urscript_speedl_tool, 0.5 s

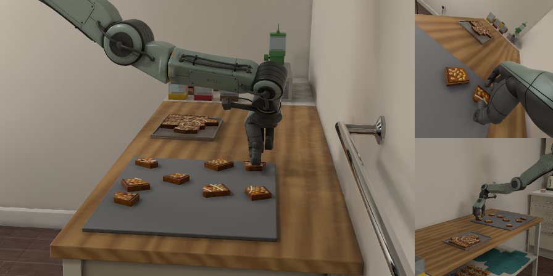R 125 485 1551, 0 100 0, 1 0 100, 25, tips 23 25 129, 23 87 131, 8 52 89, -13 49 80. Base. Camera 513, 0 26 96, 100 -1 0

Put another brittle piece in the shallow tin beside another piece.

speedl(in_tool([0.001, 0.002, 0.016, 0.00, 0.00, 0.00]), a=5)
rq_move(200)
set_thumb([0.000, 0.000, 0.000])
set_index([0.000, 0.000, 0.000])
set_middle([0.000, 0.000, 0.000])
set_ring([0.000, 0.000, 0.000])
set_base([0.000, 0.000, 0.000])
